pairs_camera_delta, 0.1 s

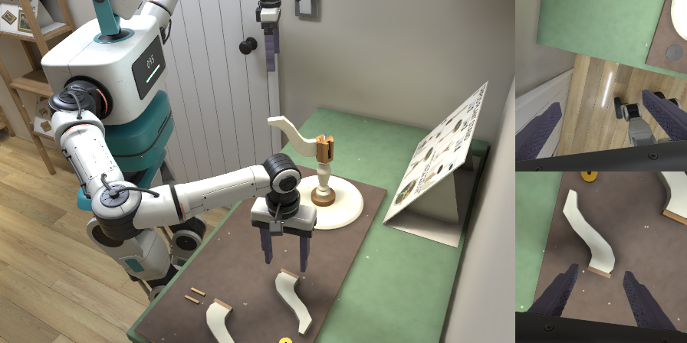R 65 205 955, 8 78 62, -94 -15 31, 72. L 52 -366 1344, 8 78 62, -14 62 -77, 128. Base. Camera 1652, -8 -78 -62

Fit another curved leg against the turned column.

R: position x=-4 y=+11 z=-4 rotation rx=-0.1 ry=-1.6 rz=-0.7 | L: position x=+0 y=+0 z=+0 | base forward=+0 left=+0 turn_left=+0.0
